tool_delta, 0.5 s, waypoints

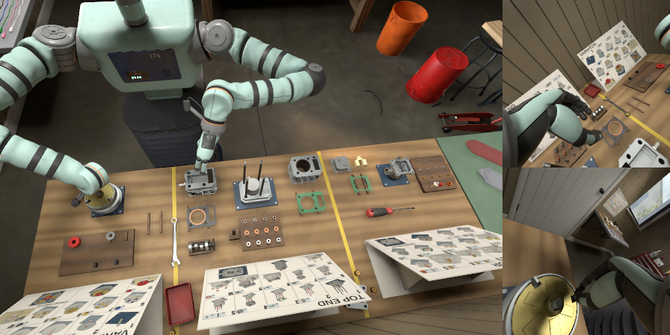R -504 860 361, -4 100 4, -74 -5 67, 4, tips 14 27 104, 14 50 105, 5 38 53. L -119 686 355, -26 97 1, 3 0 100, 30, tips 13 -18 105, 18 -61 105, 4 -60 105. Base. Camera 965, 4 89 44, 100 -5 0

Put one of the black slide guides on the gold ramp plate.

R501499504500500500496t502516494i502485494m500500500 L501500500500500500501t500500500i500500500m500499500 B500499500
